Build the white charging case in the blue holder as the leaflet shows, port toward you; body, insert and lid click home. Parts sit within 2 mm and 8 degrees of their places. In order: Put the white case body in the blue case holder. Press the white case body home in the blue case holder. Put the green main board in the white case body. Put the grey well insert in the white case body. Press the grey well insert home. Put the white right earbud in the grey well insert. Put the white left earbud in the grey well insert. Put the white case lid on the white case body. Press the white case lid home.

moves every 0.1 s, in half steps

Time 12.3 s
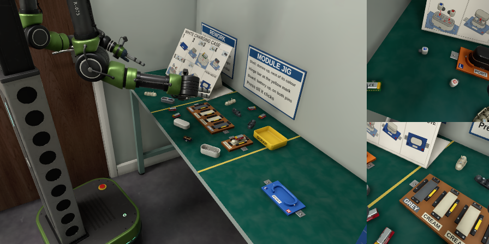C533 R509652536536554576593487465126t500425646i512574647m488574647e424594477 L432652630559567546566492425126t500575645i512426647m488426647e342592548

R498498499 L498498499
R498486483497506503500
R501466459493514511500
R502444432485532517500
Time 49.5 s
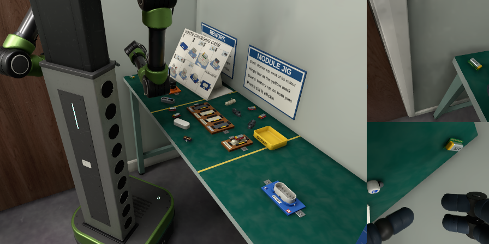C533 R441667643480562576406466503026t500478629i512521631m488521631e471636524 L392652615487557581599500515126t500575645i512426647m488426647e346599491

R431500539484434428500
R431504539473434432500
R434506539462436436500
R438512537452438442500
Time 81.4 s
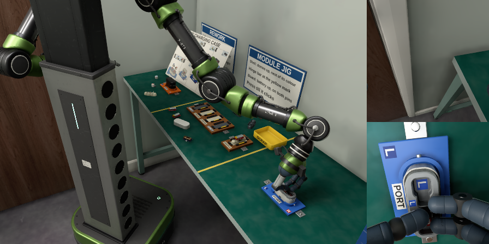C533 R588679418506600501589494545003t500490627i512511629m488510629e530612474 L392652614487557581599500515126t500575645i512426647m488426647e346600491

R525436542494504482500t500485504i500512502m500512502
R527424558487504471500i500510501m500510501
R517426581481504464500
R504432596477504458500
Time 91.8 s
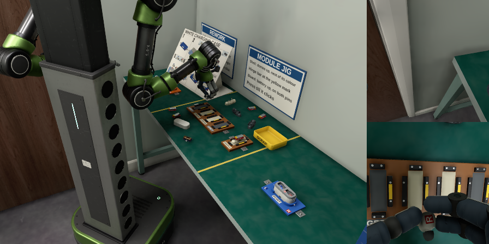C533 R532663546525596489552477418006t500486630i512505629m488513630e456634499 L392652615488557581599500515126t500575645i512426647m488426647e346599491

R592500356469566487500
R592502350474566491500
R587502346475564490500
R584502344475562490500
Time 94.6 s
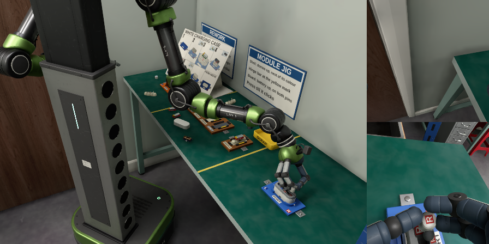C533 R590672410498557418411462475006t500486629i512505629m488513630e501632496 L392652614487557581599500515126t500575645i512426647m488426647e346599491

R499508504499488486500
R497510503
R497510503
R499510502500498497500
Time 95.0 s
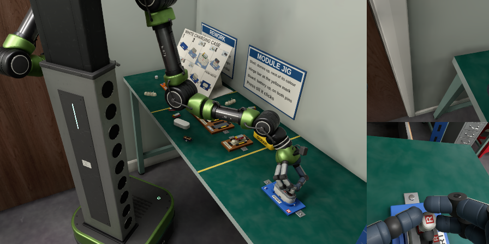C533 R590673410505557418410467471006t500486629i512505629m488513630e498633497 L392652614487557581599500515126t500575645i512426647m488426647e346599491

R499510502
R499510502
R499510502
R499510502
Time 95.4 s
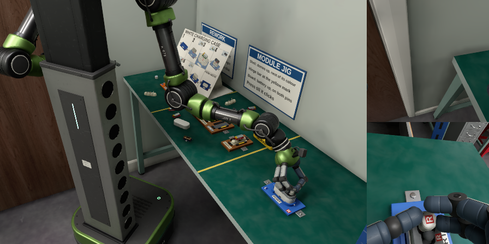C533 R590675410506557418410467471006t500486629i512505629m488513630e498633497 L392652614487557581599500515126t500575645i512426647m488426647e346599491

R499508502
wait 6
R497498503
hold
hold
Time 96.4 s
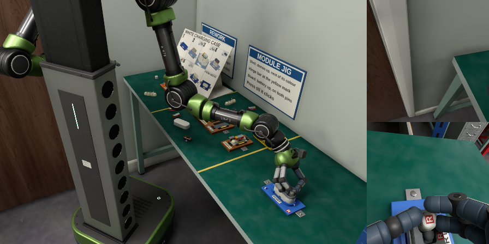C533 R590676410506557418410467471006t500486629i512505629m488513630e498633497 L392652614487557581599500515126t500575645i512426647m488426647e346599491

hold
Rt500502499
Rt500501500m500499500
Rt500499500i500501500m500501500
Rt500498500i500502500m500502500
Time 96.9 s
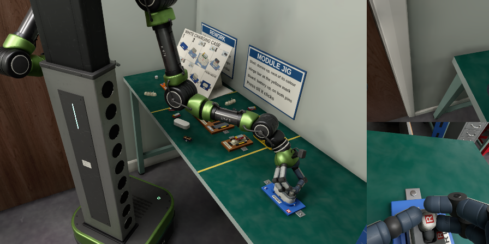C533 R590676410506557418410467471007t500486630i512505629m488514631e498633497 L392652614487557581599500515126t500575645i512426647m488426647e346599491

Rt500496499i500504500m500503499
Rt500496499i500505500m500504499
Rt500496500i500510501m500504500
Rt500499500m500501500
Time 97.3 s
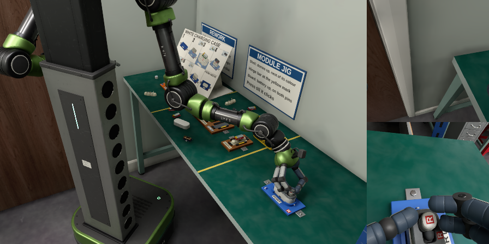C533 R590676410506557418410467471016t500482629i512510629m488518630e498633497 L392652614487557581599500515126t500575645i512426647m488426647e346599491

R499496502
R499486502
R499476502
R499468502i500501500
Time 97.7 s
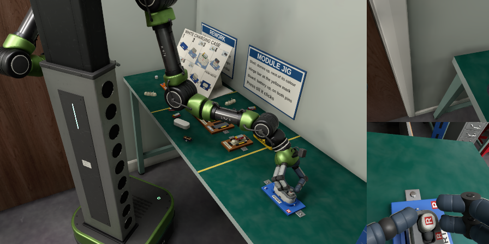C533 R590675410506557418410467471019t500482629i512516630m488518630e498633497 L392652614487557581599500515126t500575645i512426647m488426647e346599491

R499466502
R499474502
hold
hold
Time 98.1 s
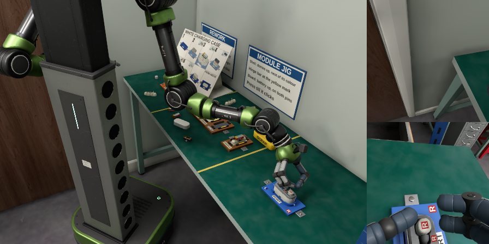C533 R590671410506557418410467471019t500482629i512517630m488518630e498633497 L392652614487557581599500515126t500575645i512426647m488426647e346599491

hold
hold
R498466506502498504500t500496500i500504500m500504500
R496436515505494509500
R485412550507492516500
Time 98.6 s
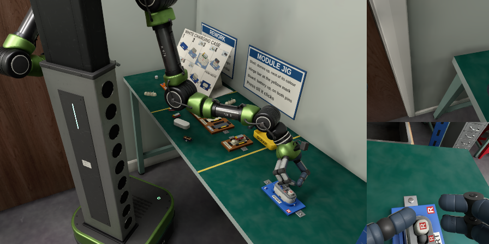C533 R589667411506558419411466470024t500479629i512520630m488520630e498633497 L392652614487557581599500515126t500575645i512426647m488426647e346599491

R469414588511490522500
R453438630514486524500
R444464653515484525500
R441488666518482525500
